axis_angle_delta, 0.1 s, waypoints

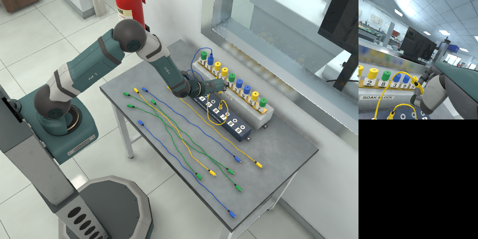R 674 -206 1020, 49 3 -87, 73 -57 39, 2, tips 18 35 105, 18 59 107, 6 45 63. Base. Camera -66 -766 2125, 38 42 -82, 74 -68 -1

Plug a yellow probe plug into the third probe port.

position: 3.6 3.5 2.8; rotation: 0.79 -0.57 -0.21 13.7; gripper: 0.0; thumb: 0.1 0.9 -0.4; index: 0.2 -0.9 -0.4; middle: 0.0 0.0 0.0
base: 0.1 0.0 0.0
